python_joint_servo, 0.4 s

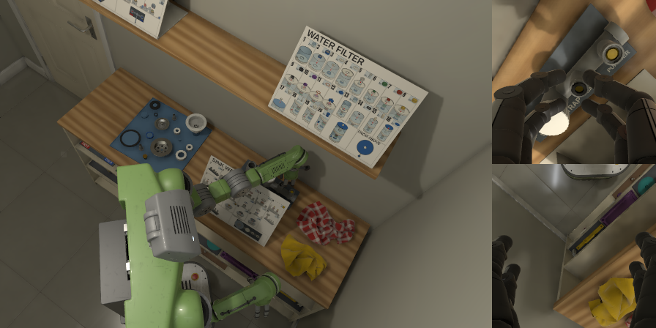R joints -12 -54 94 78 106 164 27, 362 -140 191, 0 0 -100, 0 100 0, 126, tips 18 -74 147, 18 74 147, -18 74 147, -18 -74 147. L joints 18 38 36 21 141 116 -153, 633 383 124, 0 1 -100, -11 -99 -1, 16, tips 19 16 147, 18 -16 147, -18 -17 147, -18 17 147. Torso joints 769. Base. Camera 90 -315 1775, 19 43 -88, 97 -20 12
right.servo_j([-0.201, -0.946, 1.641, 1.366, 1.844, 2.862, 0.475])
right.gripper.move(0.126)
right.move_thumb(0.018, -0.074, 0.147)
right.move_index(0.018, 0.074, 0.147)
right.move_middle(-0.018, 0.074, 0.147)
right.move_ring(-0.018, -0.074, 0.147)
left.servo_j([0.322, 0.656, 0.631, 0.361, 2.466, 2.016, -2.673])
left.gripper.move(0.016)
left.move_thumb(0.019, 0.016, 0.147)
left.move_index(0.018, -0.016, 0.147)
left.move_middle(-0.018, -0.017, 0.147)
left.move_ring(-0.018, 0.017, 0.147)
torso.move(0.769)
base.move(0.000, 0.000, 0.000)

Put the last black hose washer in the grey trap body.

right.servo_j([-0.214, -0.957, 1.644, 1.377, 1.837, 2.866, 0.483])
left.servo_j([0.330, 0.648, 0.640, 0.364, 2.468, 2.020, -2.680])
left.move_index(0.018, -0.017, 0.147)
base.move(-0.008, 0.011, 0.000)
